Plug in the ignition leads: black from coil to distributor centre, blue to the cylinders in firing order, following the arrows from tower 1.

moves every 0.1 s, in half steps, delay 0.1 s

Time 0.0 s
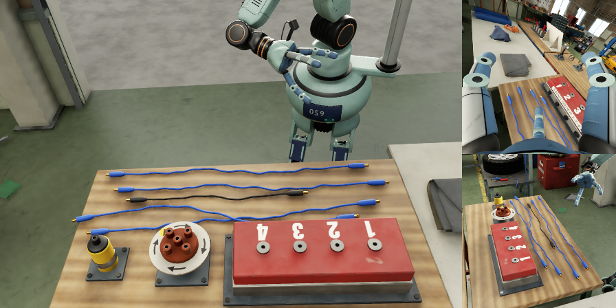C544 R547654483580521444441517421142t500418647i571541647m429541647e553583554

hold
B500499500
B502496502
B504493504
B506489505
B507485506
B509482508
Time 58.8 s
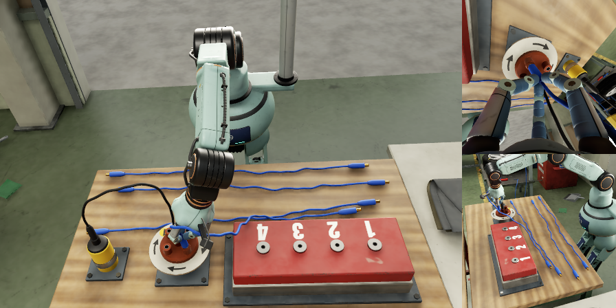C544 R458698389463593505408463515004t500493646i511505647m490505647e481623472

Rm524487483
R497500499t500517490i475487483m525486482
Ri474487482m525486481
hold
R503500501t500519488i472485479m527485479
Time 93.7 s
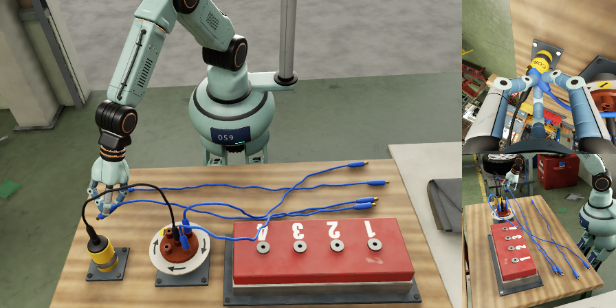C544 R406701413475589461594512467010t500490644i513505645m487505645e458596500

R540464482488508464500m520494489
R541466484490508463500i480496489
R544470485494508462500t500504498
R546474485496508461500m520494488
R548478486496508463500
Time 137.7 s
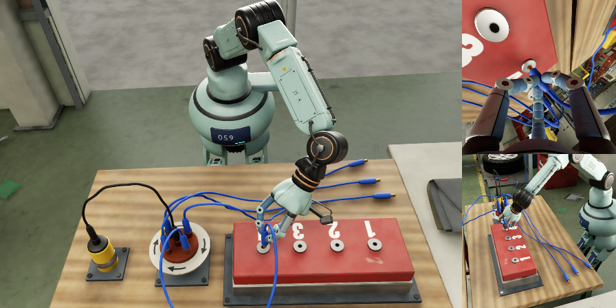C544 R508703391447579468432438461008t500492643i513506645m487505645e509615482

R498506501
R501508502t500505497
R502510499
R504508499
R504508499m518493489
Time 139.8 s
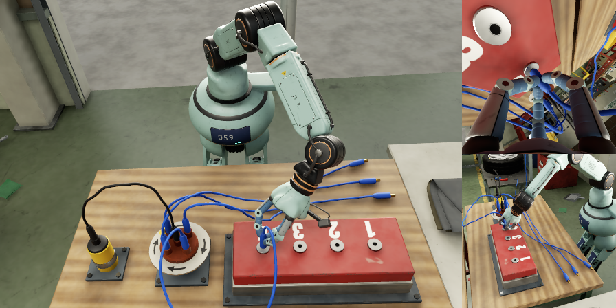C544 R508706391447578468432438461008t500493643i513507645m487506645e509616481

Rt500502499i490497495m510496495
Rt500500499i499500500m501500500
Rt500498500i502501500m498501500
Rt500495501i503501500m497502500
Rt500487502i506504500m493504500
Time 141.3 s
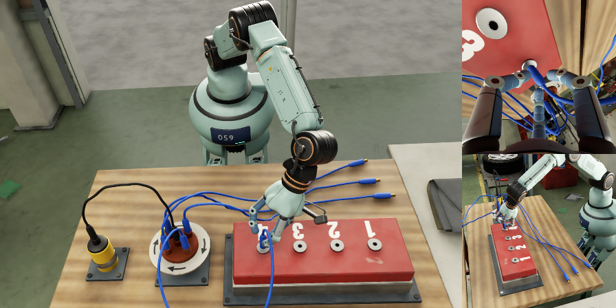C544 R507702390458588476424452457032t500476647i521512647m479512647e504614481

R499500498506500492500
hold
hold
Rt500505500i495498500m505497500
hold
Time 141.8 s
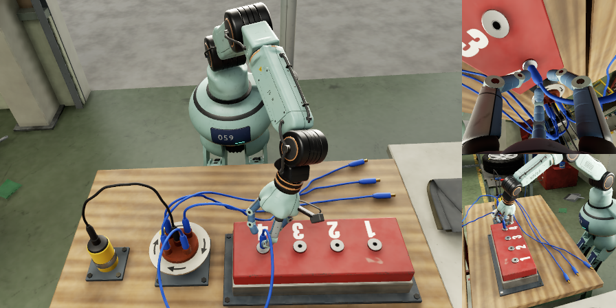C544 R507701389467593481420462454032t500476647i521512647m479512647e502615480

Rt500505500i495497500m505497500
Rt500505500i495497500m505497500
Rt500505500i495497500m505497500
Rt500505500i495497500m505497500
Rt500505500i495497500m505497500
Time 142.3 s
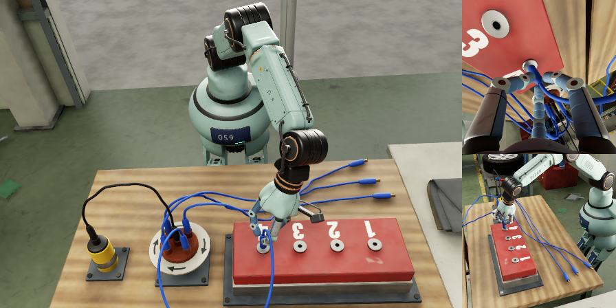C544 R507701389467593481420462454015t500485647i513508647m487508647e502615480

Rt500505500i495497499
Rt500505498i493496497m508495496
Rt500516492i480488487m521487486
Rt500521488i474485481m528484480
hold
Rm526485481
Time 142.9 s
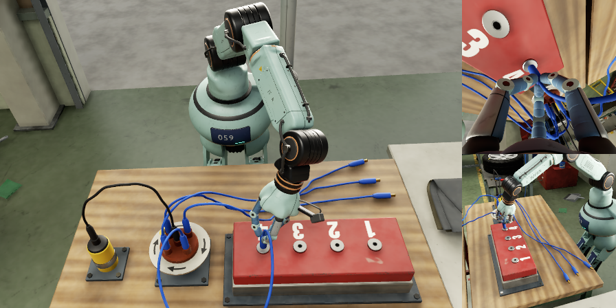C544 R507701389467593481420462454007t500490646i510505647m489506647e502615480

hold
hold
R501502504
R502502506
R502504506t500519488i473485480m527484479
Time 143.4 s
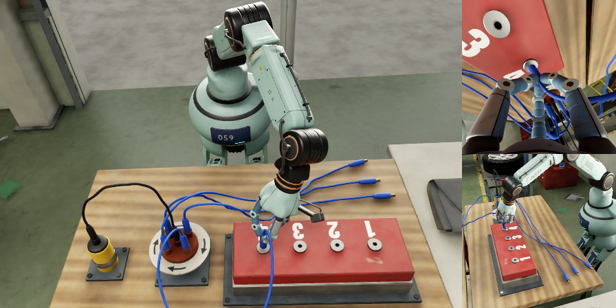C544 R507701389467593481420462454006t500491646i510505647m489506647e502614480

R501508504t500521486i471484476m530482476
R501514502t500523484i468482473m533481472
R501520502t500524484i467481471m534480470
R500524500
R498528501t500522485
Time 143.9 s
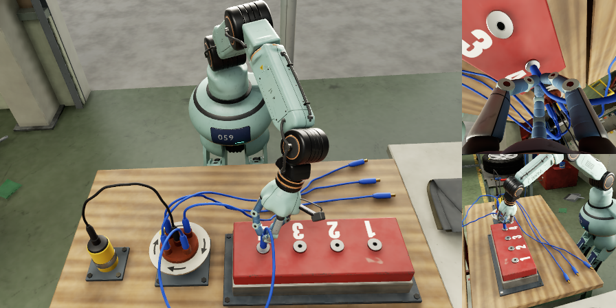C544 R507702390467592480420462454004t500493644i510505647m490507647e502614481

R496530499
R496530499
R498524501
R500524500
R503524497
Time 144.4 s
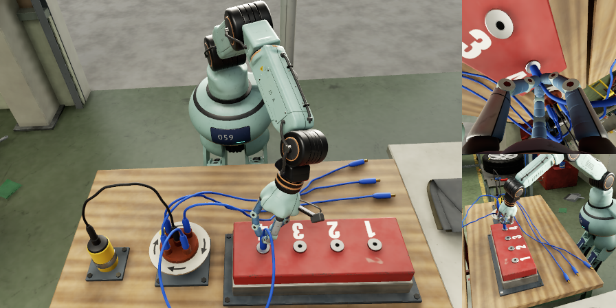C544 R507703390467592480420461454004t500494644i510506647m490507647e502614480

hold
R502514499
R500506500
R499500498
R500496500
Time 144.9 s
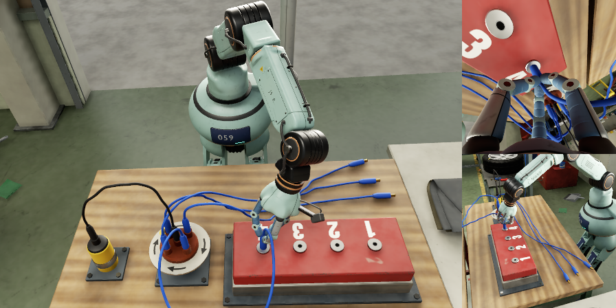C544 R507703390467592481420462454004t500494644i510505647m489507647e502614480

R502496499
Rt500518488i469484475m532483474
Rt500516490i472486479m529485478
R500498500t500514492i475488482m526486481
Rt500513492
Rt500508495i482492488m519490487
Rt500498500i494500496m507498495
Rt500491502i504505500m497504499
Rt500490502i505506500m496505499
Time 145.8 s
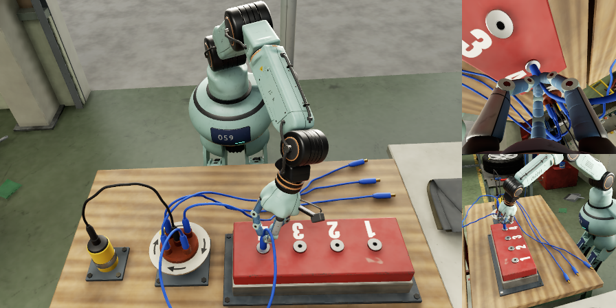C544 R507702390467593481420462454004t500493644i510503646m489504647e502614480

Rt500491503i505506501
Rt500496501m498503501
Rt500499500i501501500m499500501
R501498502t500496500i503502500m496502501
R505486503
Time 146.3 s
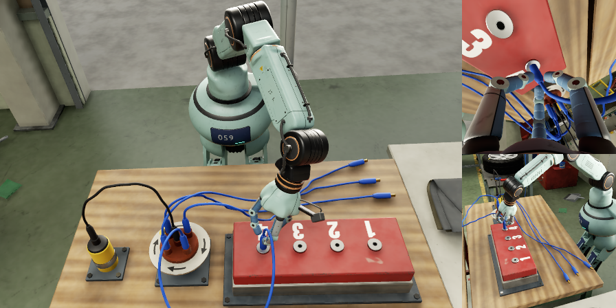C544 R507702390467593481420462454020t500482647i515509647m485509647e502614480

R510472505t500497500
R520458515
R534452527499500498500
R554466547495502491500
R568486564492502484500t500497500i503501500m497501500
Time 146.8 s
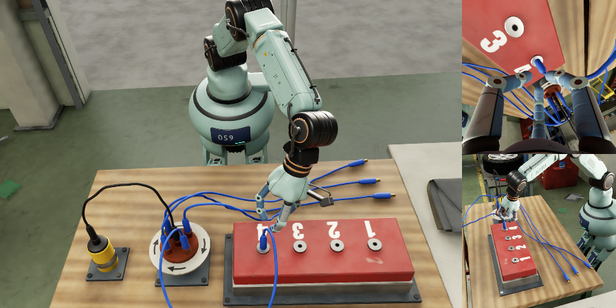C544 R513692395469593480419463454027t500479647i518511647m482511647e503610484

R575498572491502478500
R573506575492504475500
R570512578494504470500i501501500
R568514578496502468500
R566518577499502465500
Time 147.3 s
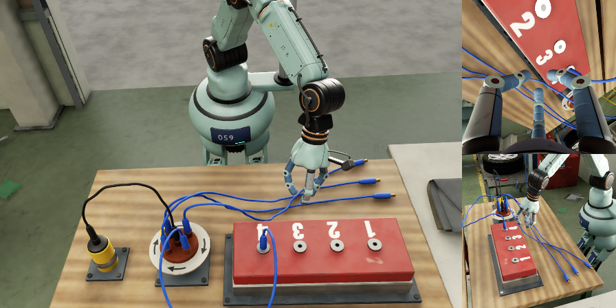C544 R534693415490596473411479459032t500476647i521512647m479512647e503596500

R566522577502502461500
R563524576504502463500
R559526575507500464500
R557528576511500463500
R556530572515500463500
